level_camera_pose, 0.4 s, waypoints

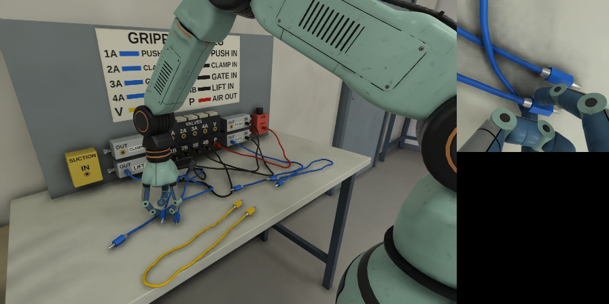R -177 391 544, 1 100 -8, 3 -8 -100, 21, tips 0 28 100, 12 4 143, -15 4 144. Base. Camera 413, 0 37 93, 100 1 0
R456598386501600492503492400021t500500500i500500500m500500500 B500500500

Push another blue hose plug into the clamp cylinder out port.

R449588373496594466485466407007i486499493m515498493
